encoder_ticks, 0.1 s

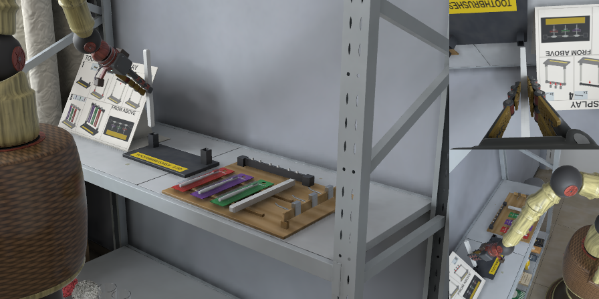R joints -43 10 49 91 58 -27 -34, 599 387 218, 73 16 -66, -21 98 0, 15. Torso joints 255. Base. Camera -355 -1475 707, 53 78 -32, 82 -57 -2
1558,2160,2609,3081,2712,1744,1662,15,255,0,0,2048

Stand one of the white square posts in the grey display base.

1559,2164,2609,3080,2713,1744,1659,0,255,0,0,2048
